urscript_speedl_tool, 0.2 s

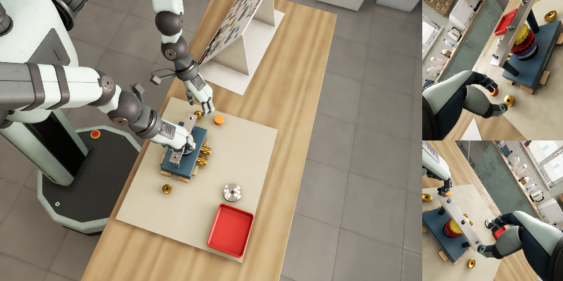R -49 768 351, -1 100 0, 99 1 -14, 40, tips 13 13 105, 20 66 105, 5 66 105, -9 34 54. L 8 865 524, 0 100 -1, -78 0 63, 37, tips 13 -15 104, 20 -64 105, 6 -64 105, -9 -34 55. Base. Camera 936, 5 90 43, 100 -5 0

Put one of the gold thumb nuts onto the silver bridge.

speedl(in_tool([-0.157, -0.033, 0.154, -0.02, -0.02, -0.37]), a=5) # right
rq_move(127) # right
set_thumb([0.000, 0.000, 0.000]) # right
set_index([0.000, 0.000, 0.000]) # right
set_middle([0.000, 0.000, 0.000]) # right
set_ring([0.000, 0.000, 0.000]) # right
speedl(in_tool([0.008, -0.002, 0.084, 0.00, 0.00, 0.00]), a=5) # left
rq_move(133) # left
set_thumb([0.000, 0.002, 0.005]) # left
set_index([0.000, 0.000, 0.000]) # left
set_middle([0.001, -0.004, 0.005]) # left
set_ring([0.000, 0.000, 0.000]) # left
set_base([0.000, 0.000, 0.00])
